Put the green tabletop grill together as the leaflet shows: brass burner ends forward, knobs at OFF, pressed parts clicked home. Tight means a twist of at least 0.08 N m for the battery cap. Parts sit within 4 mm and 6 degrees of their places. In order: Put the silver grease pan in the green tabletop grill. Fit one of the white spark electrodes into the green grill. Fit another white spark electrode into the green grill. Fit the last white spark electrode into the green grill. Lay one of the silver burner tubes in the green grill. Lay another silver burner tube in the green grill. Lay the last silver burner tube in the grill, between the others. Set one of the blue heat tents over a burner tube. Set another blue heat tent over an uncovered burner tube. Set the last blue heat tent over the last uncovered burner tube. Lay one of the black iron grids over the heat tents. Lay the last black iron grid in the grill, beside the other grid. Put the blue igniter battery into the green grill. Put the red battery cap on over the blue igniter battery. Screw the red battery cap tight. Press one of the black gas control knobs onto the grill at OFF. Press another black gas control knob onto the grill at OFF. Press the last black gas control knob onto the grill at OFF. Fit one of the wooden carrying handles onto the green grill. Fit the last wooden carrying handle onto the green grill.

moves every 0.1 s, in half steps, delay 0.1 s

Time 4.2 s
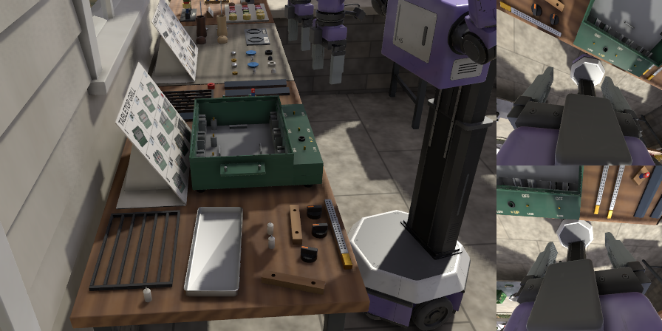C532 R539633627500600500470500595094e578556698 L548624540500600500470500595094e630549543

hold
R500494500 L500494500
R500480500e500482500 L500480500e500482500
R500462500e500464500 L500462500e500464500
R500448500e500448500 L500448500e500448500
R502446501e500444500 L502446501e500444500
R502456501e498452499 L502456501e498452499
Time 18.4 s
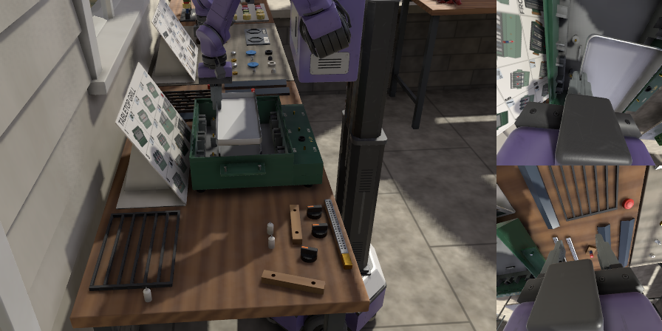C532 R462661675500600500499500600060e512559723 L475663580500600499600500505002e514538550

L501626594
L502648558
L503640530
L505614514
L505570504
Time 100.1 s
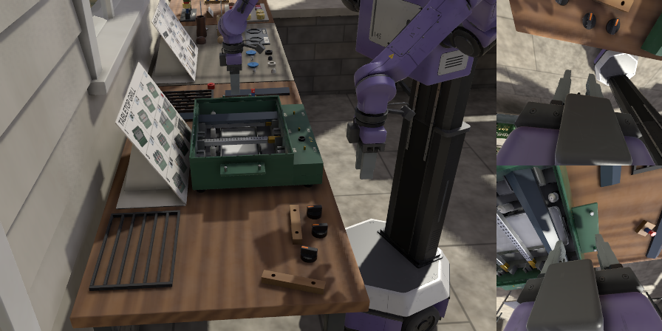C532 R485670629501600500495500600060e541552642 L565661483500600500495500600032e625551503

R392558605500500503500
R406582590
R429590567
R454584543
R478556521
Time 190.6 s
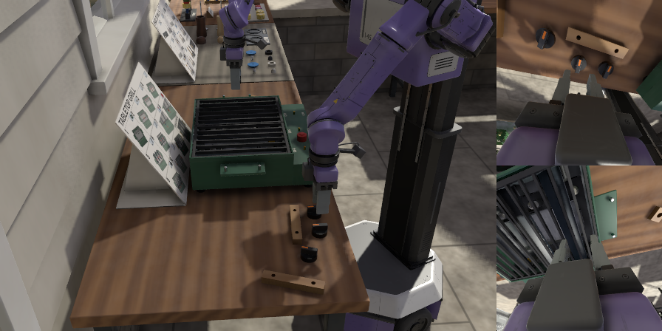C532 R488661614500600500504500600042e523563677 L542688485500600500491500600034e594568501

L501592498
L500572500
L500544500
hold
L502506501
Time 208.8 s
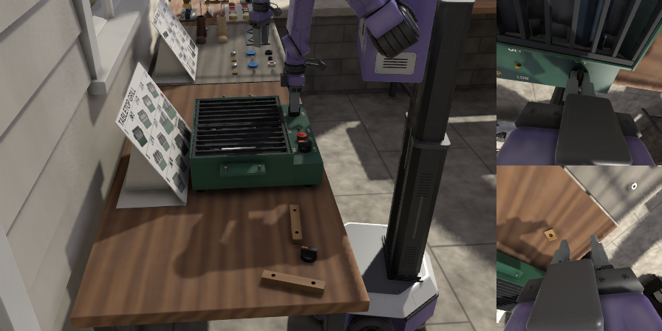C532 R511661714500600500559500581042e583568734 L535681608500600500495500600011e545550574

hold
hold
hold
L502496501502500501513
L502498501
L501500498
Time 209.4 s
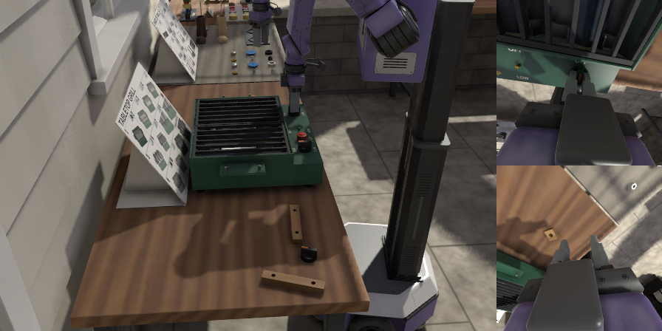C532 R511661714500600500559500581042e583568734 L535681609500600500495500600024e546550574

L500496497
L500468497
L499438492
L499426460500502497500e514462402
L499436423499504494510
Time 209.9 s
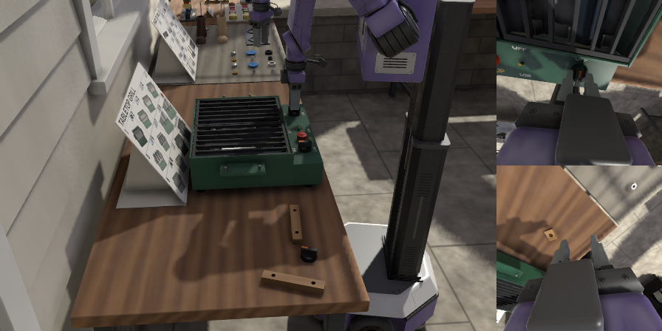C532 R511661714500600500559500581042e583568734 L535675608499600501495499600024e548545567

L495460378499506492500
L493482349500508490500
L493494332500510490500e520504342
L496500327498510489500e533514339
L498502326498510489500
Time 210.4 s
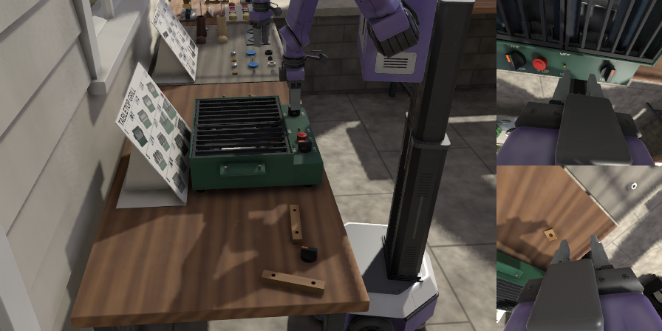C532 R511661714500600500559500581042e583568734 L533668582505600501499499600034e551543536

L499504324498510489500
L497504323498510489500e575528369
L497504323497510488500e581530388
L497506323497510488500e571522423
L497510323495512489500e547502470
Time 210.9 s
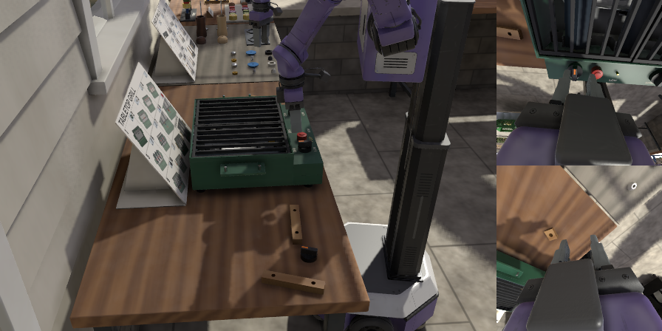C532 R511661714500600500559500581042e583568734 L532668546513599501506498600034e566549509

L496518324495510489500e513490502
L494528323495510489500e482492519
L492538324495510489500e460506518
L493542322494510491500e445520512
L491544321494510491500e449538493
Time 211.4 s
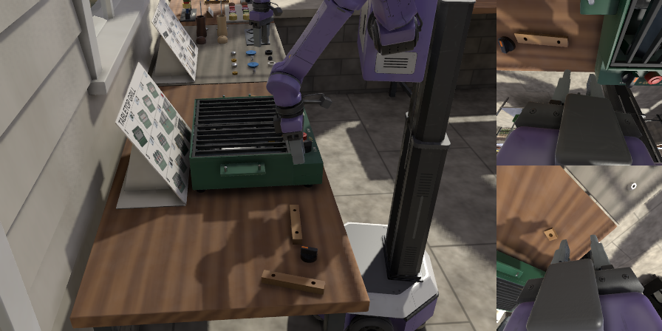C532 R511661714500600500559500581042e583568734 L531673515520598500513498599034e567549508

L493544322494510491500
L493546322494510491500
L494544328496510492500
L496540349496508492500
L498530380495506494500
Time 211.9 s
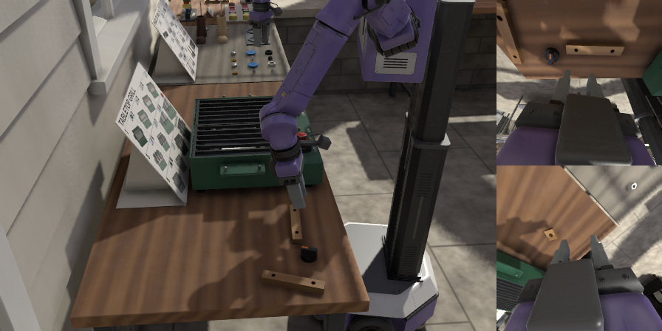C532 R511661714500600500559500581042e583568734 L529682480526596496519498598034e560561502

L498518424495504496500
L499506460
Le503508492
hold
hold
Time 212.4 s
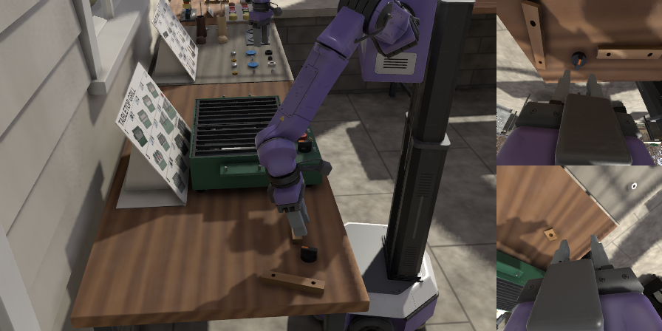C532 R511661714500600500559500581042e583568734 L529686465529596494522499598034e559569496

hold
hold
L500500500
hold
hold
L507530500500510500500
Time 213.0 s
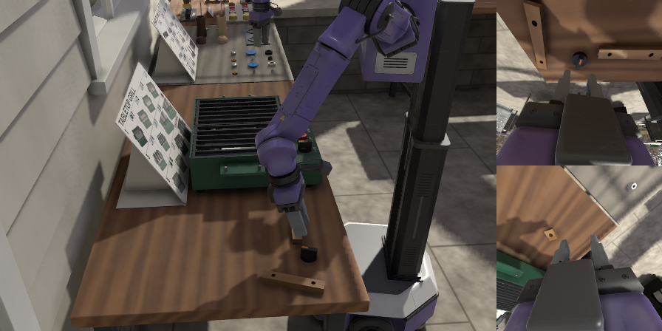C532 R511661714500600500559500581042e583568734 L529686464529596494522500598034e559569496

L516562499500518500500
L522586496500518500500
L525586493
L519566494
L512542497
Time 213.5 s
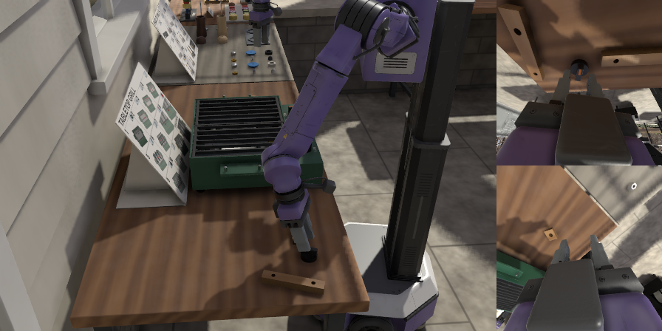C532 R511661714500600500559500581042e583568734 L532699464528595491531500595034e557576494

hold
hold
hold
L502500501500500500466
hold
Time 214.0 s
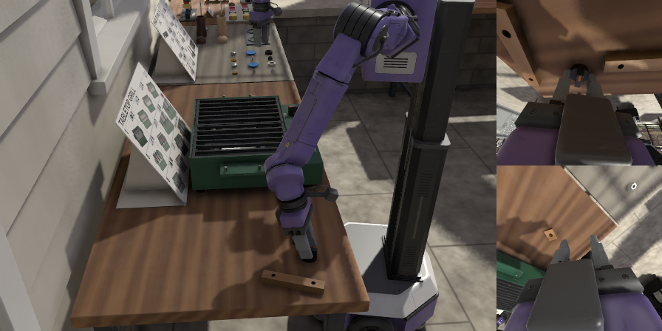C532 R511661714500600500559500581042e583568734 L533703463528596491531500595032e557580492

hold
L500500500
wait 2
L501470506
L501440516500498500500e512448514
L501418553500494500500e509420531
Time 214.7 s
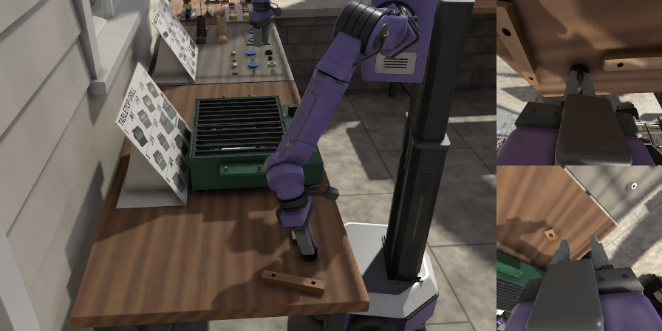C532 R511661714500600500559500581042e583568734 L533701464528596491531500595011e557579493

L503416591500492500500e502408548
L506422625500488500500e494408563
L506428642501486498500e493410571
L506434652501486498500e495418575
L506436655501486498500e498424578
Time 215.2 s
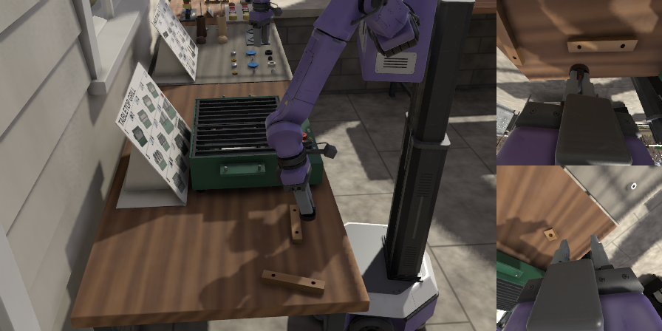C532 R511661714500600500559500581042e583568734 L534683487528596493524501597011e557557506

L506438655501486498500e503430578
L506436655501486498500e510436579
L508438656501486498500e514442577
L507440658501486498500
L506448660503484500500
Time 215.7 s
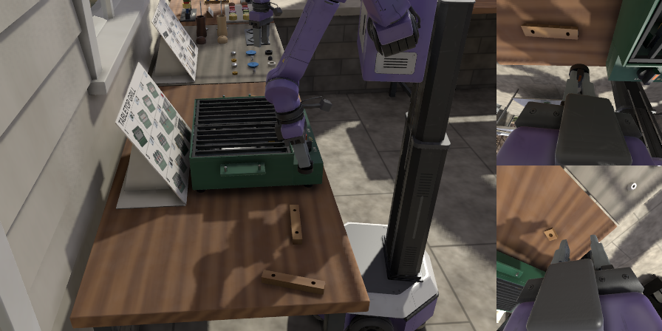C532 R511661714500600500559500581042e583568734 L535670519529596495514501599011e559544523

L506462662503484500500
L507480665503484500500
L507496668501484498500
L506506670503484500500e464502570
L506512670503486500500e461510571
